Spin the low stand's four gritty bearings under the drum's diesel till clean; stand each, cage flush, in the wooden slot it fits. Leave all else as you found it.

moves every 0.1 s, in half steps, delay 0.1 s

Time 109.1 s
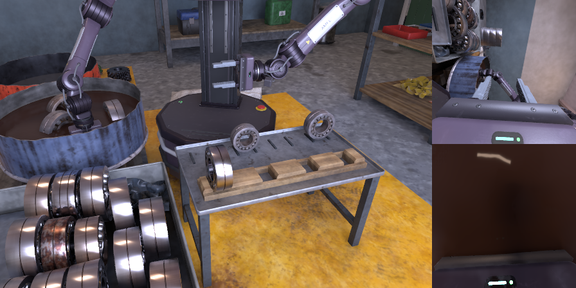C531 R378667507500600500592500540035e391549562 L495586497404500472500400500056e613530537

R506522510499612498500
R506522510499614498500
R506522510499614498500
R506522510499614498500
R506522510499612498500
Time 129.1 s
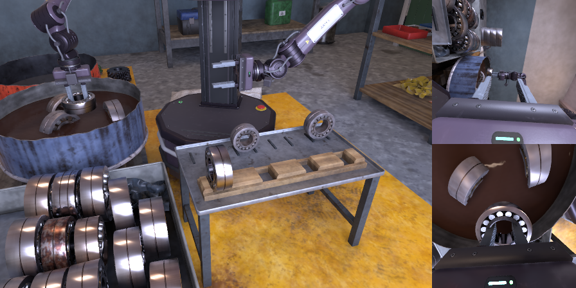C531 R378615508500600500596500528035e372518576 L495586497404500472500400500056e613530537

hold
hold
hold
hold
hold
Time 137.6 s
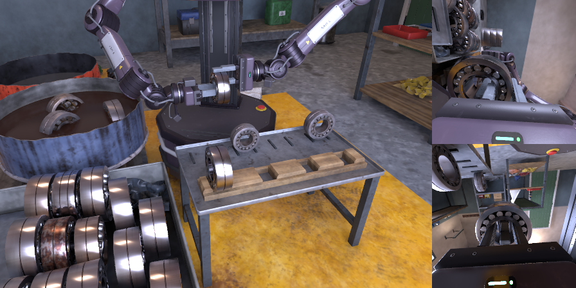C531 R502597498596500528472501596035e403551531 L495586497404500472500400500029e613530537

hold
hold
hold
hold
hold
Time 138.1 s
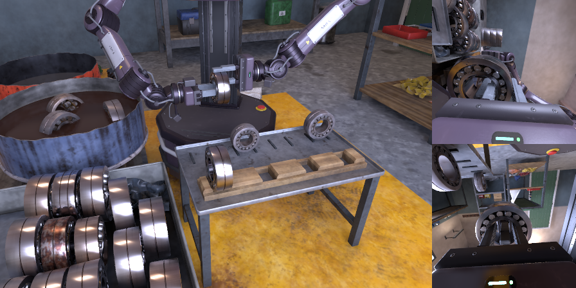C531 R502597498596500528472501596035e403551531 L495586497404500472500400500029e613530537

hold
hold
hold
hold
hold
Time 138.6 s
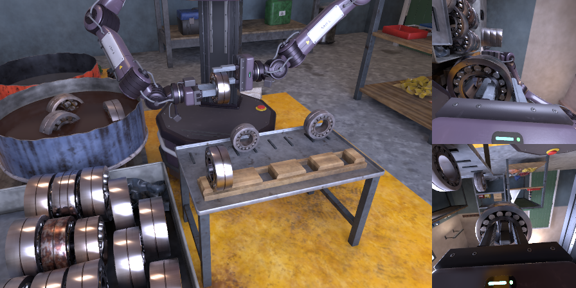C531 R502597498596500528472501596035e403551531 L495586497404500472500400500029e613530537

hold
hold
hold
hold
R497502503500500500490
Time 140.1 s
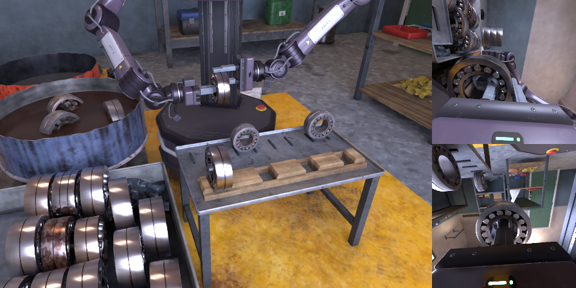C531 R502597499596499528472501596000e403551531 L495586497404501472500400499029e613530537

R480502496
R460502490
R439504484500502500500
R429504482500506500500 L500494500
R448504486500516500500 L507496483
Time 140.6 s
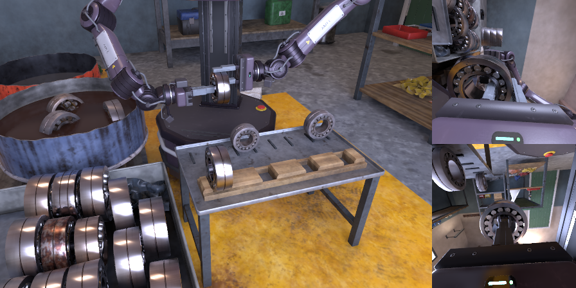C531 R492597496596500527473500596000e398548530 L495586497404500472500400499029e614530537

R476506494500528500500 L515498463
R493510501500534500500 L524498439
R496510501500538500500 L531498423
R494510500500538500500 L536500410
R493510501500536500500 L538500406
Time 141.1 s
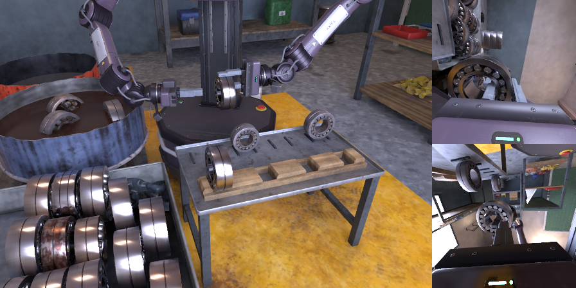C531 R486599494600500499501500600000e393550553 L501587482404500472500400499029e614530532

R493510501499536498500 L538500403
R494508502499538498500 L538502406
R494510502500538500500 L539504408
R491510502500536500500 L539506408
R491510502502536499500 L542510408
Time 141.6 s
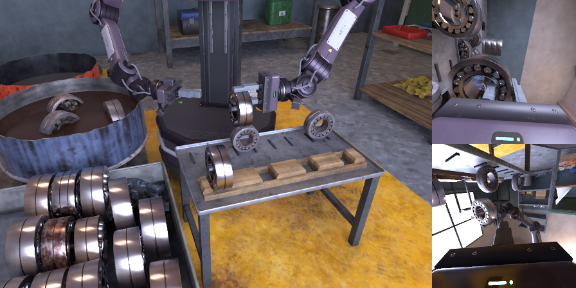C531 R485601494594500465535501594000e396550575 L512589456404500472500400499029e610533523

R491508502502538499500 L545516411
R491508502499538498500 L544528422
R490510504499536498500 L542538432
R490510504500536500500 L536544447
R488510505500536500500 L530544461
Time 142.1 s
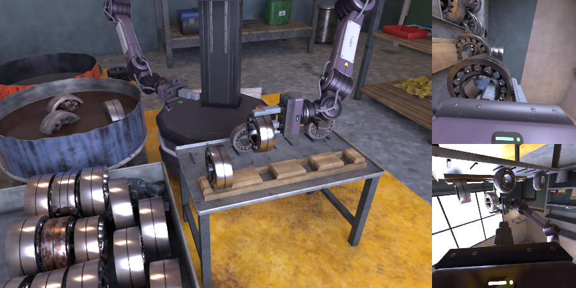C531 R483603495579499438562500579000e403549589 L523597436404500472500400499029e604539514

R488508505500538500500 L517544480
R488508505500538500500 L505542493
R488510505499536498500 L497534500
R487510506499536498500 L497524500
R487508509500534500500 L498522501
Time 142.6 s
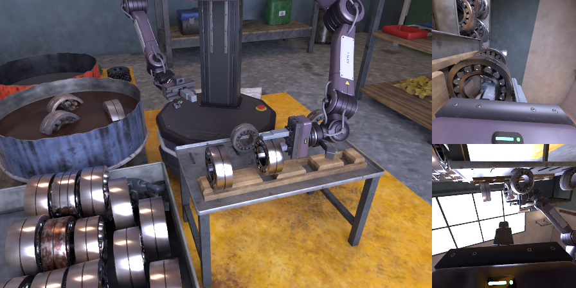C531 R479606496550499413587500550000e421547604 L527611430404500472500400500029e592545505

R489510509500530500500 L501520502
R491508505500524500500 L501512502
R494504502500518500500
R496504501500510500500
hold
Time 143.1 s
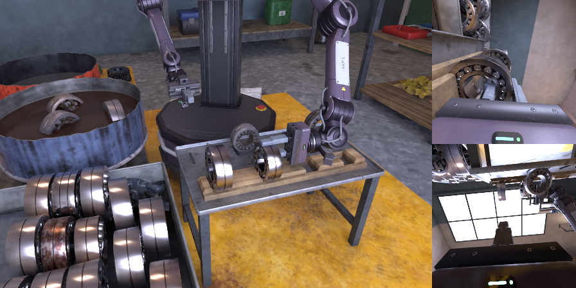C531 R477607497529500404596500529000e432546608 L527614430404500472500400500029e589546503

hold
hold
L500504503500500500518
L500502503
hold
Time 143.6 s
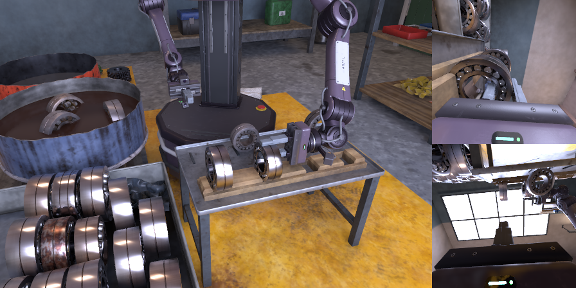C531 R477607497528500404596500528000e432546608 L527614430404500472500400500029e590546503

L498502501500502500500
L498500501
L501500502
L522500507
L543500513
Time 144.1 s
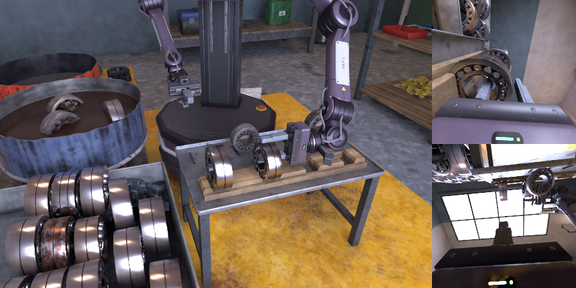C531 R477607497528500404596500528000e432546608 L528614431404500473500400500047e590546503

L557498517
L558496518500498500529
L540496516506494498500
L518494511513490494500
L502490509519486489500
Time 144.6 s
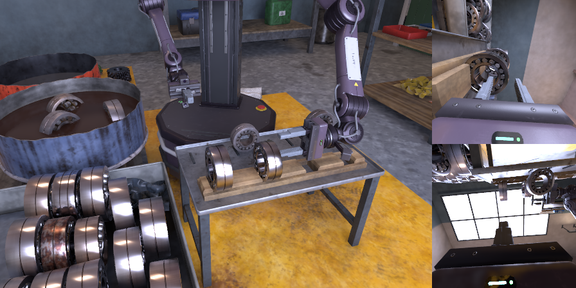C531 R477607497528500404596500528000e432546608 L540613435405502470499400496047e598542510

L495490510525482486500
L492488509525480486500
L492486509525478486500
L492486509527478485500
L492488509527478485500e528470542
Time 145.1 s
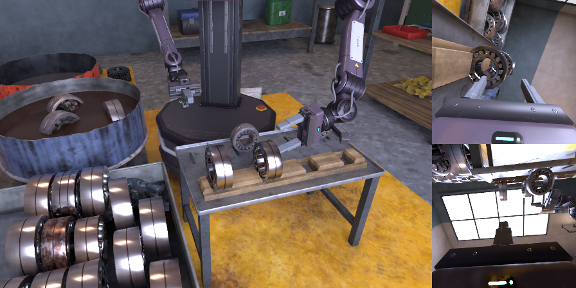C531 R477607497528500404596500528000e432546608 L539610437413523456489405472076e609535524

L494488511525478486500
L495490512525480486500
L492490512527480485500
L492490512527478485500
L493490514527478485500
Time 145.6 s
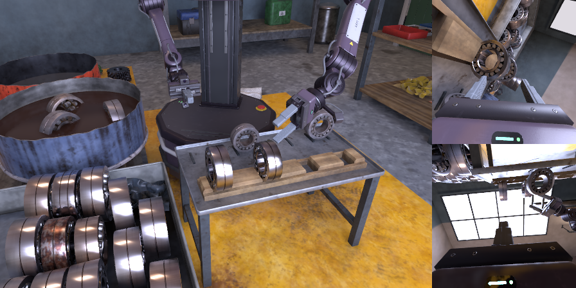C531 R477607497528500404596500528000e432546608 L537606440428547449484417447076e615527530

L495490515527480485500
L492494518527480485500
L489498520524478485500
L487502525524478485500
L485504526527480485500
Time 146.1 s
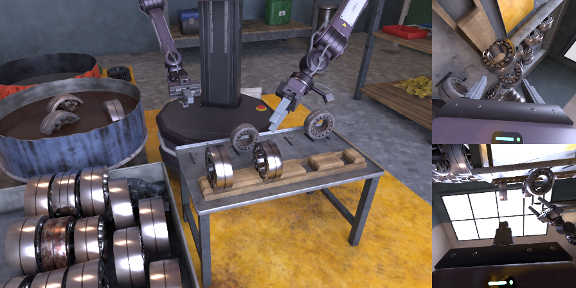C531 R477607497528500404596500528000e432546608 L536604444445566449487433427076e617522529

L484506527527480485500
L482510531527478485500
L480512535527478485500
L480512535527480485500
L482512534527480485500
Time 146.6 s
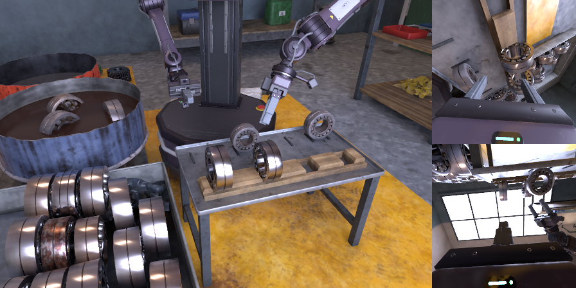C531 R477607497528500404596500528000e432546608 L531606453467586461497457410076e612531526

L482512534527478485500
L480510535527478485500
L480510535527480485500
L481510533525482486500e441542448
L482508529522484489500e458516433
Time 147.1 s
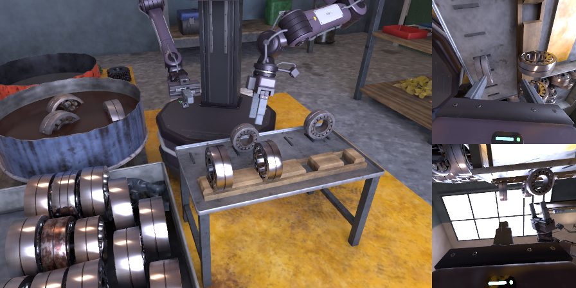C531 R477607497528500404596500528000e432546608 L525609463485597478511480403076e597546517

L483506526519486491500e481476405
L484506527519486491500e494442383
L491508526519484489500e488430386
L494508524518486490500e481442411
L494504518515490493500e480460440
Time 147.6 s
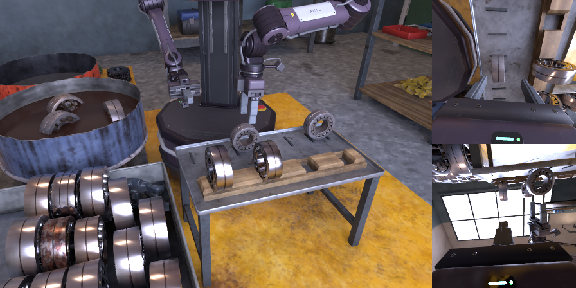C531 R477607497528500404596500528000e432546609 L521610469497600494523495403076e593534491

L496502514509494495500e485476465
L498502507504496499500e491484481
Le499488490
hold
L498502501500500500500
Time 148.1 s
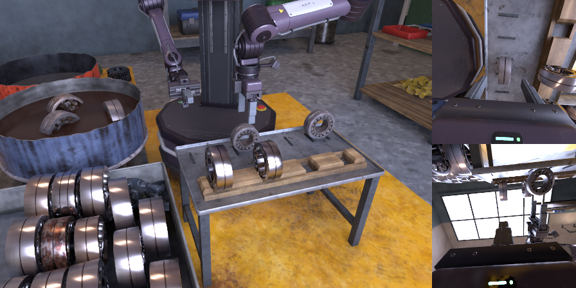C531 R477607497528500404596500528000e432546608 L521610471500600500528500404076e591530486

hold
hold
hold
hold
L497500500
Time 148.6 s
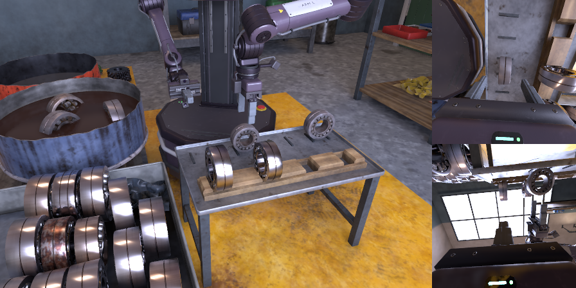C531 R477607497528500404596500528000e432546608 L521610471500600500528500404076e591530486

hold
hold
L500504500
L500516500e498494494
L500532503e495492491
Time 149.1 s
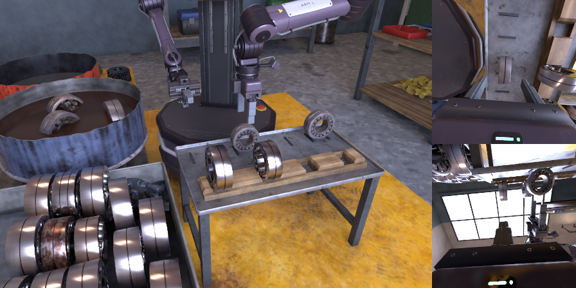C531 R477607497528500404596500528000e432546608 L520611471500600500528500404076e591530485

L500544500500498500500e495494491
L500548500e492496491
L500542500e493500495
L500530500
L500518500
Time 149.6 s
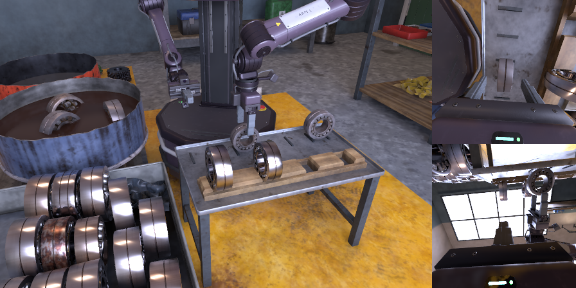C531 R477607497528500404596500528000e432546609 L520622471500600500528500404076e589530484

L500506500499498498500
hold
L498500501500500500460
L498502501500500500460
L500502500500500500460
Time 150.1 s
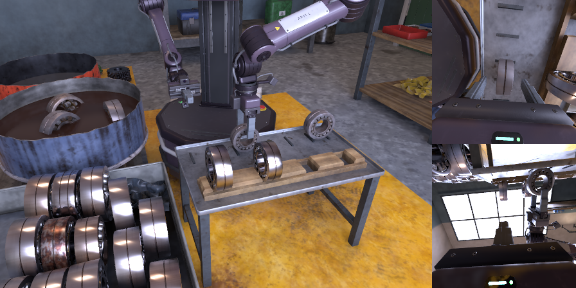C531 R477607497528500404596500528000e432546609 L520623471500600500529500404076e589530484

L500502500500500500460
L500500500500500500460
L498500501500500500460
L498502501500500500464
hold
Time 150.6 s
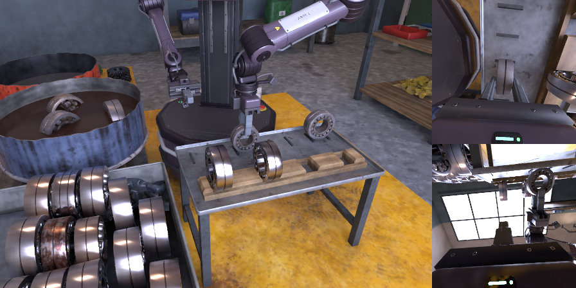C531 R477607497528500404596500528000e432546608 L520623471501600500529500404033e589530484

hold
hold
L500480503
L495460504
L476448505e489476475
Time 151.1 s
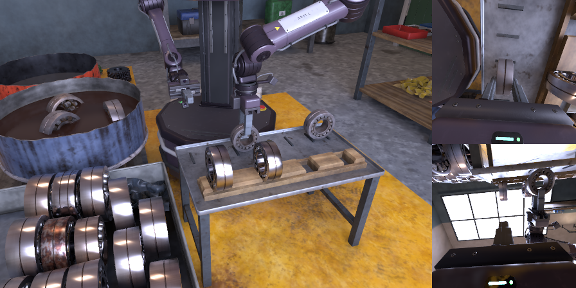C531 R477607497528500404596500528000e432546609 L521621472501600501529501404033e589529484

L455446515e468470457
L429452525e440470443
L411460532e414468437
L401464536498502501500e395462437
L402464537e386456445
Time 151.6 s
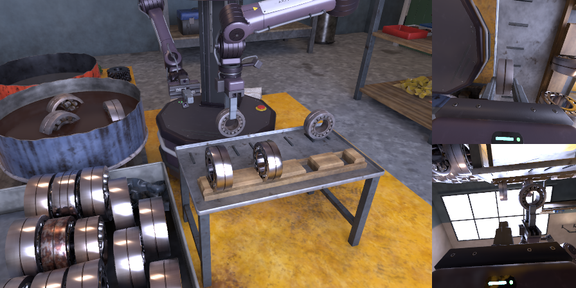C531 R477607497528500404596500528000e432546608 L506610477501600501529500404033e576524473

L405464537e384448455
L414466532e392440467
L436474524e415448481
L456480517e441460490
L477488510e466472495
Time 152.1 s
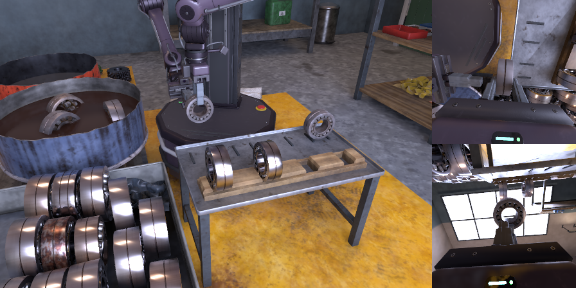C531 R476607497528500404596500528000e432546608 L482602486501600500528500404033e545510462

L490492504e483476496
Le497486497
hold
hold
hold
